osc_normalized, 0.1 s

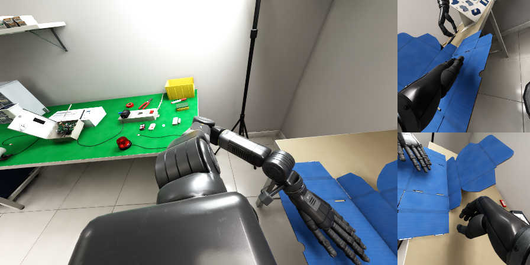R 489 -199 874, -8 13 -99, 63 78 5, 16, tips 15 31 125, 21 62 126, 3 63 126, -12 63 122, -27 65 109. L 358 124 793, 11 -21 -97, -48 84 -24, 29, tips 55 -104 74, 27 -143 97, 4 -153 102, -18 -144 98, -39 -121 88. Base. Head 80 42. Camera 66 77 1319, 5 73 -68, 98 -17 -11

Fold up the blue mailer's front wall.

[-0.011, 0.006, 0.008, -0.003, -0.004, 0.000, 0.67, 0.000, 0.000, 0.000, 0.000, 0.000, 0.000, 0.000, 0.000, 0.000, 0.000, 0.000, 0.000, 0.000, 0.000, 0.000, -0.010, 0.005, 0.004, 0.000, 0.000, 0.000, 0.38, 0.000, 0.000, 0.000, 0.000, 0.000, 0.000, 0.000, 0.000, 0.000, 0.000, 0.000, 0.000, 0.000, 0.000, 0.000, -0.108, 0.085, -0.052, 0.000, 0.000]
